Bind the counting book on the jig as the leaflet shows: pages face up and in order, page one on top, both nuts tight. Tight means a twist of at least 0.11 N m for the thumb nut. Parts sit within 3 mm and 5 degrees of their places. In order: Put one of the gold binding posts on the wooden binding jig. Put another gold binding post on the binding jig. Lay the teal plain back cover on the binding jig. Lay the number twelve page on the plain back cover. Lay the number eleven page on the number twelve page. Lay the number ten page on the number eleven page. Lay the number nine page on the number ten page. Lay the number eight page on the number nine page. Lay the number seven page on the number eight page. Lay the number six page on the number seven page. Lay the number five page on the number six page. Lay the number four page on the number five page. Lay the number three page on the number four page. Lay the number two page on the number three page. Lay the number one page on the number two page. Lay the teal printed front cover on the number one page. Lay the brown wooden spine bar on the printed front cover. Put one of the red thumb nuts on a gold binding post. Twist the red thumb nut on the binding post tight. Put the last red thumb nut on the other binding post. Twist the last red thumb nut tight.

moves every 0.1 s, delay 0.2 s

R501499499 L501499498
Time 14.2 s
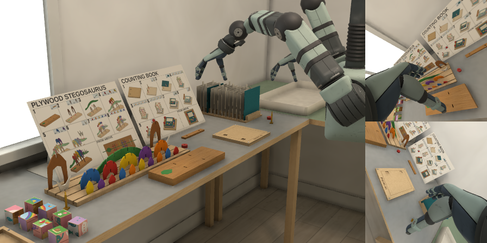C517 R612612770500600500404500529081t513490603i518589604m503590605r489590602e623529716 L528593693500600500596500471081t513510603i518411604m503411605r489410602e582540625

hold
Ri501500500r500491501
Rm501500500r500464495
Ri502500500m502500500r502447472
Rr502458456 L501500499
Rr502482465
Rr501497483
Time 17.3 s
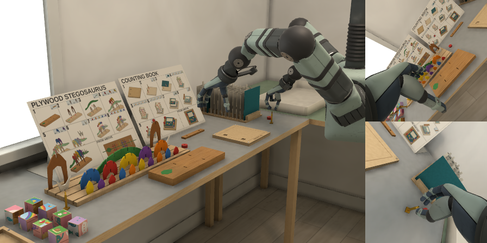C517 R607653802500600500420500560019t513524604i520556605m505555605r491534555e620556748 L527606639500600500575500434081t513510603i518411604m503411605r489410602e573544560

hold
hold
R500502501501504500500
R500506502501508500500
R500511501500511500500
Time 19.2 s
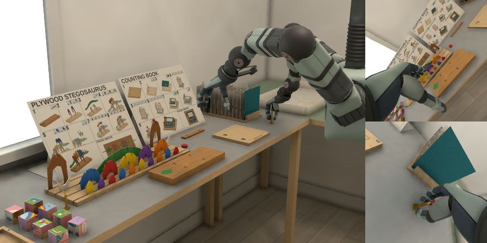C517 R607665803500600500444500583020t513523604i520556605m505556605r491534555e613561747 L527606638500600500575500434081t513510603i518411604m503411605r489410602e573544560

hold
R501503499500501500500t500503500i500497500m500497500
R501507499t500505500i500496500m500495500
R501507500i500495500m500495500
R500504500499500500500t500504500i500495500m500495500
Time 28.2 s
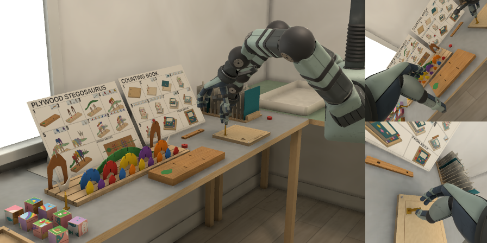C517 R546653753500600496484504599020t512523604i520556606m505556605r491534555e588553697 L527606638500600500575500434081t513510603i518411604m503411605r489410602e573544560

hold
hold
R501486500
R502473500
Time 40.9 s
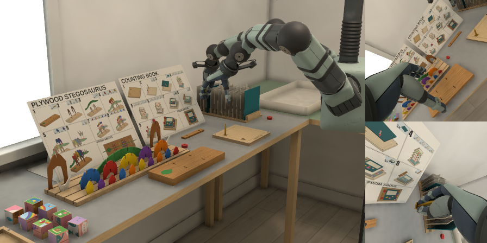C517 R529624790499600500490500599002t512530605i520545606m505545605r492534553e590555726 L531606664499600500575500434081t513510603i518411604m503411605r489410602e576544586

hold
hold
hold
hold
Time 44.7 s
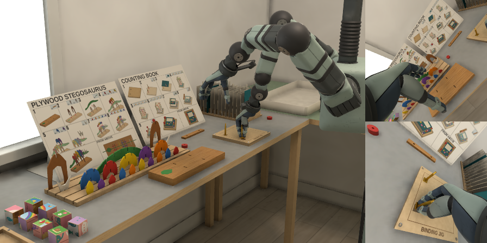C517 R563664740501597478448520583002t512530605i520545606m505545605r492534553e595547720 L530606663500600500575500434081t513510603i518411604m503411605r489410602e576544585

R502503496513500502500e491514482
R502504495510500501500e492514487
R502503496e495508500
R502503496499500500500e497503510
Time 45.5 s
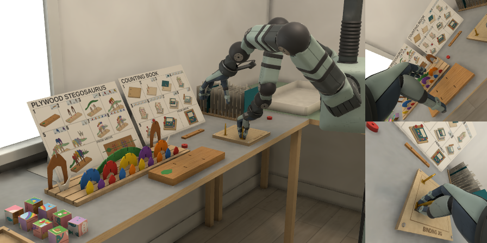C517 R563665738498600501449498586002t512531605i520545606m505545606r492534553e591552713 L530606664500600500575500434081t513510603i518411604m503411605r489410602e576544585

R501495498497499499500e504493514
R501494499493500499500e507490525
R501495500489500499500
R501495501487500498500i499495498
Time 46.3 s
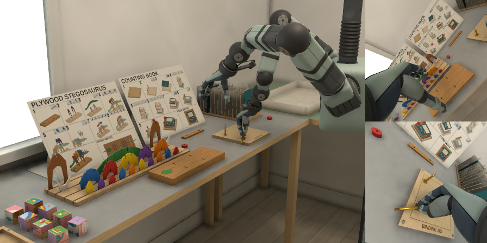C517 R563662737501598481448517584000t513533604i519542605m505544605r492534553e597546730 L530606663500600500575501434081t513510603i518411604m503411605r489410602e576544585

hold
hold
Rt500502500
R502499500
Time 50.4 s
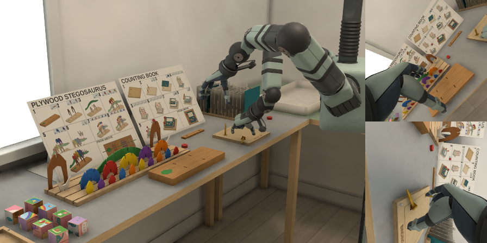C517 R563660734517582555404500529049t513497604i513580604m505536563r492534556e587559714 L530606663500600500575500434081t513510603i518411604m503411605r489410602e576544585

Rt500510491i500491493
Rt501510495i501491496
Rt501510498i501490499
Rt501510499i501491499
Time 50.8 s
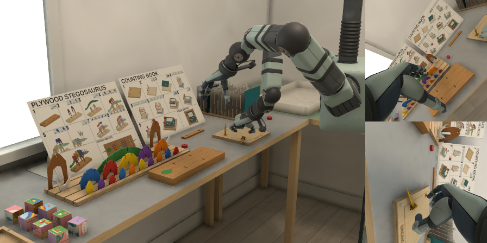C517 R563660734517582555404500529028t513511592i513567592m505536563r492534556e587559714 L530606663500600500575500434081t513510603i518411604m503411605r489410602e576544585

Rt501509500i501495500
Rt500504500
Rt499494500i500499500m500500499r500500499
Rt499495500i500499500r500499500
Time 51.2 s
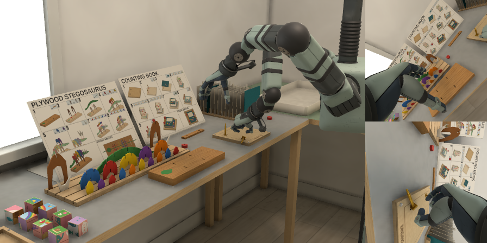C517 R563660734517582555404500529012t514522591i514558591m505536563r492534556e587559714 L530606663500600500575500434081t513510603i518411604m503411605r489410602e576544585

Rt500500499i500498500r500499500
Rt501504500i500498500r500500501
Rt501504500r500501500
Rt500501500i500499500
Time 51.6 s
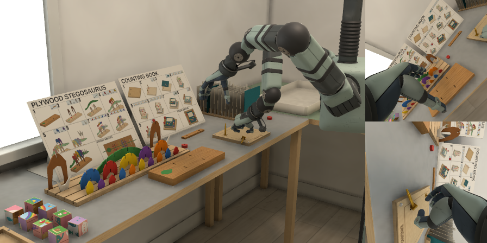C517 R563660734517582555404500529014t514520590i514556591m505536562r492533556e587559714 L530606663500600500575500434081t513510603i518411604m503411605r489410602e576544585

Ri500499500m500500499r500500498
Rt500501500m500500501r500499500
Rt500501500i500499500m500501500r500499500
Rm500500499r500500499
Rm500500501r500501500
Rt500501500i500501500m500500501
Rr500500501
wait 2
R501502498499500497500
R500506494498499493500i500499500
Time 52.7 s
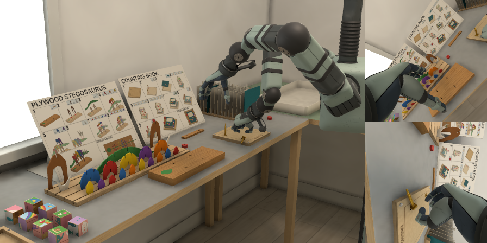C517 R563660734517582555404500529010t514524590i515555592m505536562r492534555e587559714 L530606663500600500575500434081t513510603i518411604m503411605r489410602e576544585

R499509491498498491500
R499510490498498490500
R500510492498499492500
R500510495498499494500
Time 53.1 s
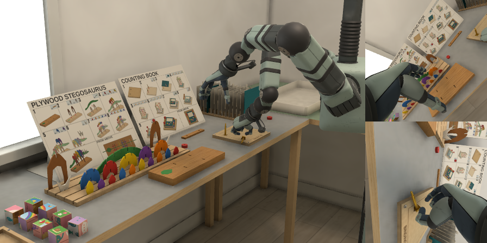C517 R562663732523581553404509527009t514524590i515555592m505536562r492534555e587559716 L530606663500600500575500434081t513510603i518411604m503411605r489410602e576544585

R501509498
R501508500
R501504500
R501501500
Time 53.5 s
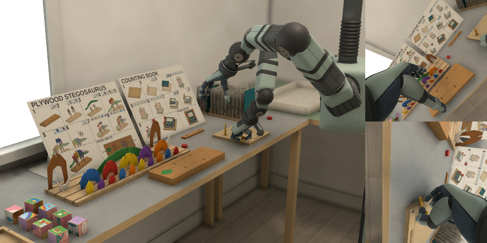C517 R562667729530580552405519526009t514524590i515555592m505536562r492534555e585562716 L530606663500600500575500434081t513510603i518411604m503411605r489410602e576544585

hold
hold
R502501499t500501500i500498500e498504505
Rt500504500i500495500e498505506
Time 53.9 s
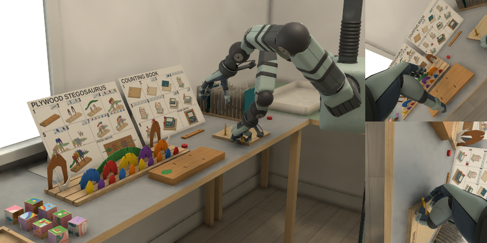C517 R562668729530580552405519526009t514524590i515555592m505536562r492534555e585563716 L530606663500600500575500434081t513510603i518411604m503411605r489410602e576544585

R501501500
R501500500t500504500i501495500
Ri501495500
Ri501495500
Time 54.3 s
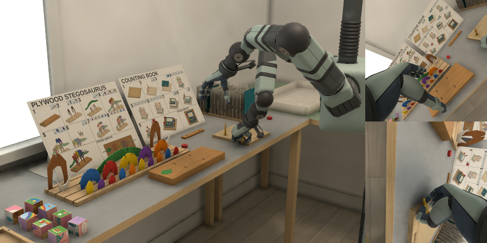C517 R562669729530580552405519526005t514527591i515551592m505536562r492534555e584565717 L530606663500600500575500434081t513510603i518411604m503411605r489410602e576544585

Rt500502500i500495500
Rt500503500i500497500
Rt500501499i500498499
Rt501503498i501496497m500500498r500500498
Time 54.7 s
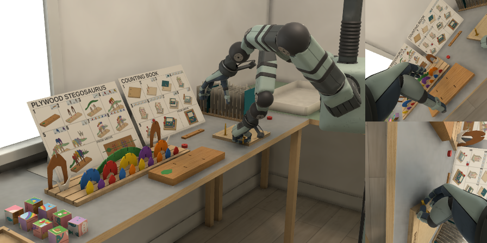C517 R562669729530580552405519526000t514529591i516546592m505536562r492534555e584565717 L530606663500600500575501434081t513510603i518411604m503411605r489410602e576544585

Rt501505497i501495496m500500497
Rr500500497
R501499500499500500500t501506498i501494497m500500497
R501497501496500501500r500500498
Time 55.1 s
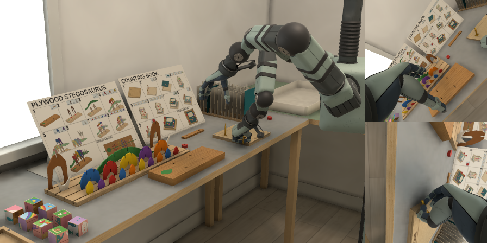C517 R562669729530580552405519526000t514530590i516545592m505536560r492534554e584565717 L530606663500600500575500434081t513510603i518411604m503411605r489410602e576544585

R501494501492500502500m500500497r500500498
R501491501488500503500r500500498
R502489502486501504500
R502487503484501504500m500500498r500501498
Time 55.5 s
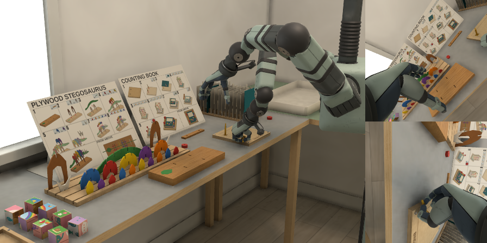C517 R562668728528585545405519524000t514530590i516545592m505537557r492534551e585562721 L530606663500600500575500434081t513510603i518411604m503411605r489410602e576544585

R501485503482500505500
R501485503482500505500
R502486503484500504500m500501498r500501498e526495548
R501491502490500503500
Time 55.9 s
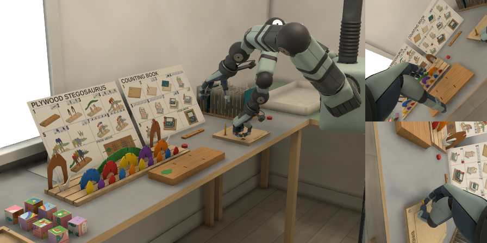C517 R562662729522595522404518519000t515530590i516545592m505537555r492535549e593555739 L530606663500600500575501434081t513510603i518411604m503411605r489410602e576544585

R501496501
hold
hold
R502498502496499500500
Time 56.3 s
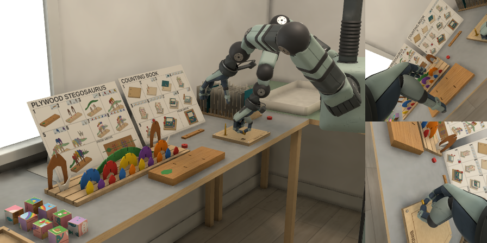C517 R562659729518598510403516517000t515530590i516545592m505538553r492536547e601553752 L530606664500600500575500434081t513510603i518411604m503411605r489410602e576544585

R503497506491497500500
R505497510488496500500
R505497511485496500500
R505497510484495501500
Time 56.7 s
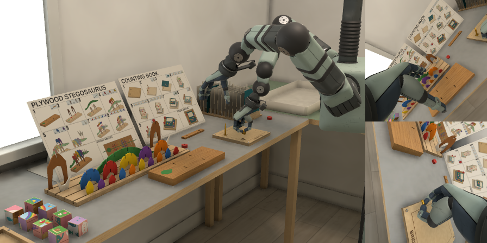C517 R563659730518598502402518513000t515530590i516545592m505538553r492536547e605554758 L530606663500600500575500434081t513510603i518411604m503411605r489410602e576544585

R505497511484495501500
R505496511483495500500
R505496511483494500500
R505497511484494501500
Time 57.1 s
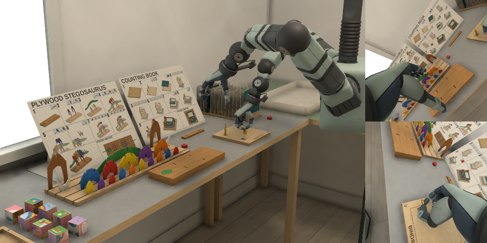C517 R565658734518596480402519501000t515530590i516545592m505538553r492536547e621560776 L530606664500600500575500434081t513510603i518411604m503411605r489410602e576544585

R504497510484495500500
R504497510483495500500
R505498510483495500500
R505498510484495500500
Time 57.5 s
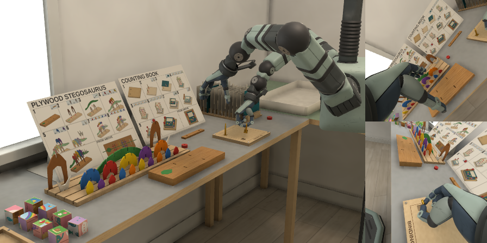C517 R567656738520588457402517488000t515530590i516545592m505538553r492536547e634569785 L530606664500600500575500434081t513510603i518411604m503411605r489410602e576544585

R505498510484494500500
R505497509483494500500
R505497509483495500500
R505498509483495501500
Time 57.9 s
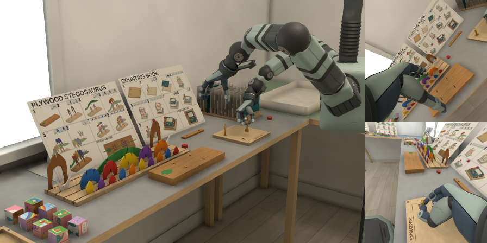C517 R569655742524575439404512476000t515530590i516545592m505538553r492536547e639576788 L530606664500600500575500434081t513510603i518411604m503411605r489410602e576544585

R504500508484495501500
R504506506489496500500
R503511503493497500500
R502508500
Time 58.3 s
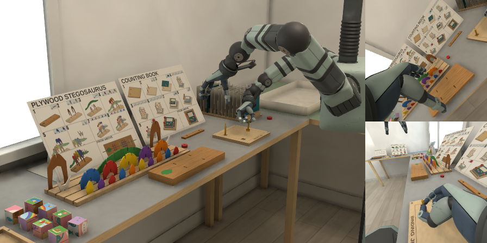C517 R571655746528560425405504468000t515530590i516545592m505538553r492536547e639584790 L530606664500600500575500434081t513510603i518411604m503411605r489410602e576544585

R501502499499500500500
hold
hold
hold
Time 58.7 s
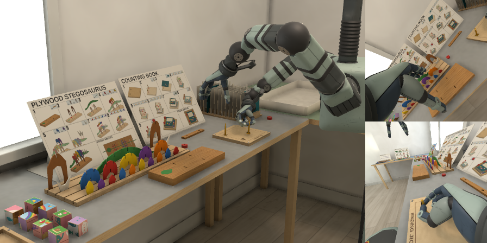C517 R572658747530555422406502465000t515530590i516545592m505538553r492536547e637588790 L530606664500600500575500434081t513510603i518411604m503411605r489410602e576544585

hold
hold
R500499498
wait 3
R501500499
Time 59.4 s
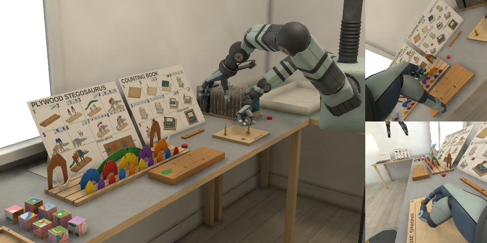C517 R571658747530555422406502465000t515530590i516545592m505538553r492536547e637588790 L530606664500600500575500434081t513510603i518411604m503411605r489410602e576544585

R501502499
R501503499
R500503499t500505498i502493496r500501500
R500503499
R501502499
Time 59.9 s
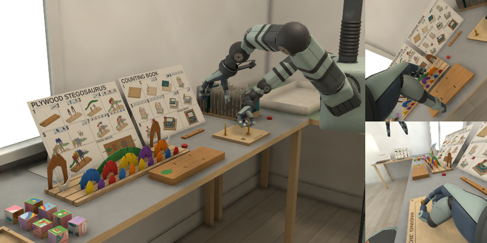C517 R572659747530555422406502465000t515530590i516545592m505538553r492536547e636588789 L530606664500600500575500434081t513510603i518411604m503411605r489410602e576544585

R501502499
R501502499
R501502499
R501499500
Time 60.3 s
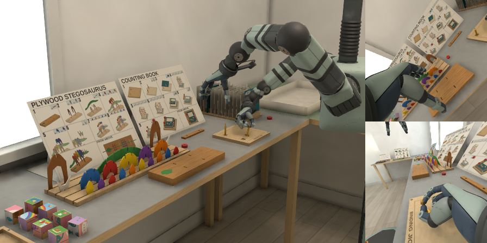C517 R571660746530555422406502465000t514530590i519544592m505538553r491536547e635589789 L530606664500600500575500434081t513510603i518411604m503411605r489410602e576544585

R501498500
hold
hold
Rt502505498
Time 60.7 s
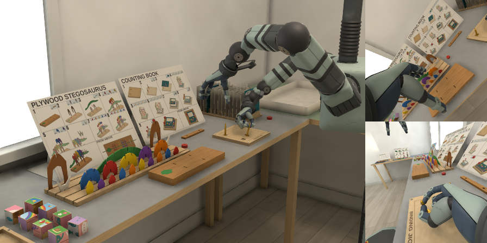C517 R571660747530555422406502465000t513530590i519544592m505538553r491536547e635589789 L530606664500600500575500434081t513510603i518411604m503411605r489410602e576544585

hold
Rt502503499i499497498
Rt499500500i500499500
Rt499499500i500501500
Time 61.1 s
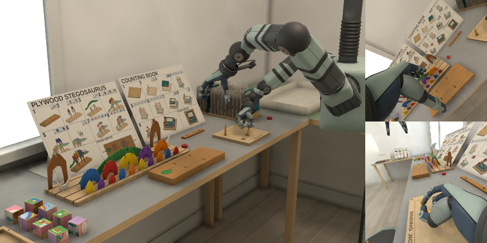C517 R571660747530555422406502465000t514530590i519544592m505538553r491536547e635589789 L530606664500600500575500434081t513510603i518411604m503411605r489410602e576544585

Rt500499500
Rt500499500i500501500
Rt500499500i500502500
Rt501495500i500507500m500499503r500499502
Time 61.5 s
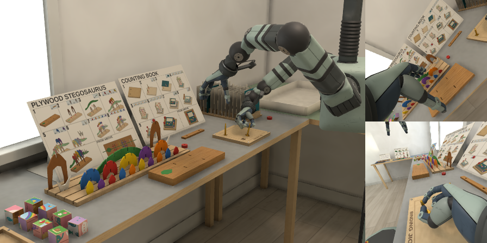C517 R571660747530555422406502465000t513529591i519545592m505538553r491536547e636589789 L530606664500600500575500434081t513510603i518411604m503411605r489410602e576544585

Rt501492501i499510500m500500505r500499504
Rt501493500i498509500m500500505r500499504
Rt501497499i497505499m500500505r500499505
Rt500500499m500499504r500499504
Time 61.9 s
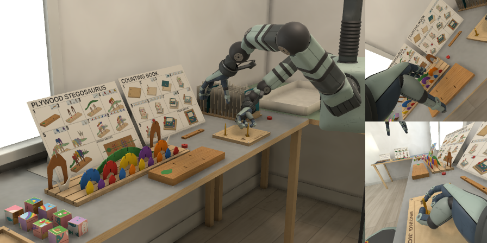C517 R571660747530555422406502465010t514523591i518553592m505537557r492535550e636589789 L530606664500600500575500434081t513510603i518411604m503411605r489410602e576544585

Ri498501500r500499503
Rm500500502r500499502
Ri499500500
hold
R501498499
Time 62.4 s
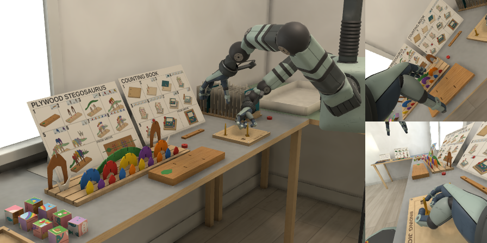C517 R571660747530555422406502465012t514522590i515557592m505536562r492534555e635589789 L530606664500600500575500434081t513510603i518411604m503411605r489410602e576544585

R501494499
R501488499
R500480501
R498473506
R497471508
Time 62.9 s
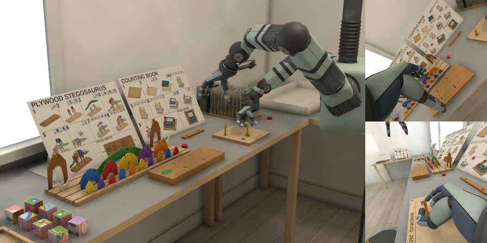C517 R572659747530555422406502465012t514522590i514557592m505537562r492533555e637587790 L530606664500600500575500434081t513510603i518411604m503411605r489410602e576544585

R497475508
R498483505
hold
R501498500
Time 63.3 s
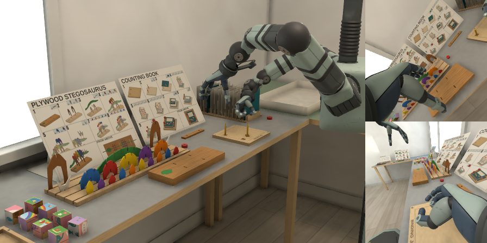C517 R570647750530555422406502465012t514522590i514557592m505537562r492533555e640583790 L530606664500600500575500434081t513510603i518411604m503411605r489410602e576544585

hold
hold
Rt500499502i500501502
Rt501495507i500508509m499501510
Rt500483513i501520513m499512529
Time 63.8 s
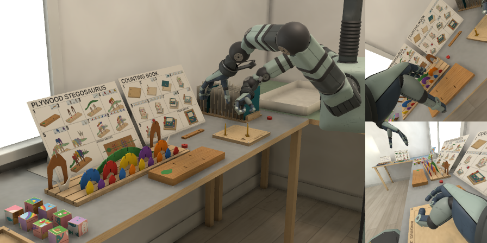C517 R570645751530555422406502465012t514522590i514557592m505537562r492533555e641582790 L530606664500600500575500434081t513510603i518411604m503411605r489410602e576544585

Rt500476512i503527509m499531539
Rt500475506i505522503m501548530
Rt499484500m501536513
Rt498492498i503504499m501523501
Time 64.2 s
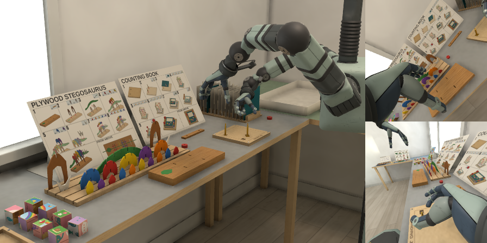C517 R570645750530555422406502465044t514506603i515578605m504548592r492533555e641582790 L530606664500600500575500434081t513510603i518411604m503411605r489410602e576544585

Rm500510499
Rm500506500
Rt500499500
hold
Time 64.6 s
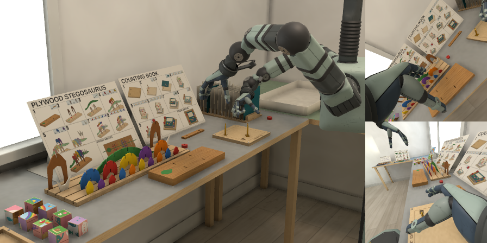C517 R570645750530555422406502465081t512490603i520589604m505589605r492533555e641582790 L530606664500600500575500434081t513510603i518411604m503411605r489410602e576544585

hold
hold
R501499499503498502500t500503501i500492501m500496500
R501498499507496504500t500507501i500489501m500493500
R501496498510494507500t500510501i500488501m500490500
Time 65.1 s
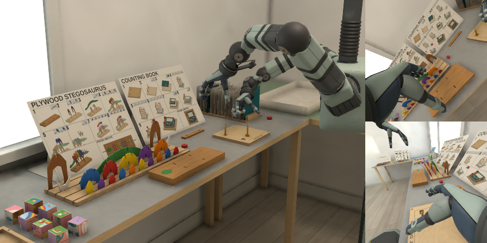C517 R570645750530555422406502465081t513489603i520589604m505590605r492533555e641582790 L530606664500600500575500434081t513510603i518411604m503411605r489410602e576544585

R502495497512493508500t500511500i500489500m500490500
R502495498513493509500t500510500i500489500m500489500
R503496498514493509500t500510500i500489500m500489500
R503497497514493508500t500511500i500490500m500489500
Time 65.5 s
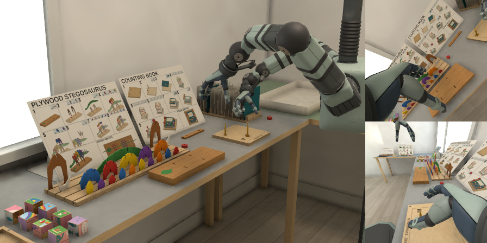C517 R570644751530568433409499458065t513500605i520575605m505579605r492533555e640576788 L530606664500600500575500434081t513510603i518411604m503411605r489410602e576544585

R503498497514493508500t500511500i500489500m500489500
R502499496514494509500t500511500i500495500m500489500
R502499496514494509500t500510500i500495500m500495500
R503500496514494509500t500503500i500497500m500495500
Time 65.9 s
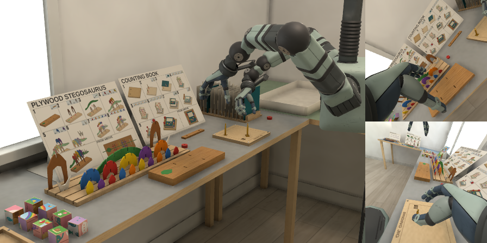C517 R571644750527584452415498448038t513512605i520561605m505565605r492533555e640569786 L530606664500600500575500434081t513510603i518411604m503411605r489410602e576544585

R503501496514494509500t500503500i500497500m500496500
R502503496514495509500m500498500e502492497
R502504495513495510500t500507499i500497500m500497499r500500499e502494497
R502506495513494510500t500502500i500499500m500499500r500501500e500494497
